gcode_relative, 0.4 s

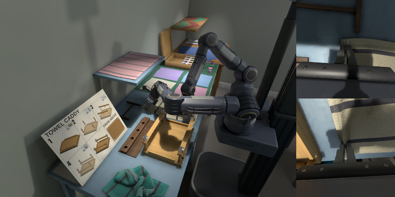R 330 69 22, -17 0 -99, 1 -100 0, 5. L 656 70 22, 50 0 -87, 1 -100 0, 5. Base. Camera 187 1044 794, 35 -76 -54, -91 -42 0

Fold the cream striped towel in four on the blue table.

T1 G91 G1 X-0.3 Y-12.9 Z28.8 A0.0 B0.0 C0.0 S7.0
T2 G91 G1 X0.0 Y-12.5 Z29.2 A0.0 B-0.1 C0.1 S0.7
